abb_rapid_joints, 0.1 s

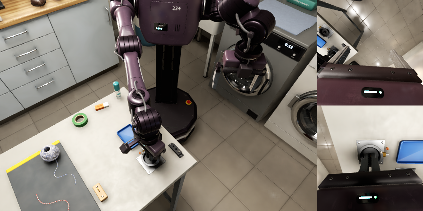R joints 79 -17 -3 15 -10 -90 -111, 715 -16 39, 6 2 -100, -66 -75 -6, 6. L joints 146 17 -144 73 -84 58 122, 546 241 262, 0 0 -100, 0 100 0, 110. Torso joints 640. Camera 1044 45 763, -61 -6 -79, -10 99 0
T_ROB_R: MoveAbsJ [78.8,-16.7,-3.3,15.0,-10.2,-90.0,-111.4], vmax, fine, tool0;
T_ROB_R: g_MoveTo 6.0;
T_ROB_L: MoveAbsJ [146.1,17.5,-144.0,72.5,-83.8,57.7,121.7], vmax, fine, tool0;
T_ROB_L: g_MoveTo 110.0;
Set_torso [640.1];

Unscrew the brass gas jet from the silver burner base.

T_ROB_R: MoveAbsJ [78.4,-16.6,-3.7,15.4,-12.9,-90.1,-135.3], vmax, fine, tool0;
T_ROB_R: g_MoveTo 3.4;
T_ROB_L: MoveAbsJ [146.1,17.6,-143.9,72.8,-83.8,57.5,121.8], vmax, fine, tool0;
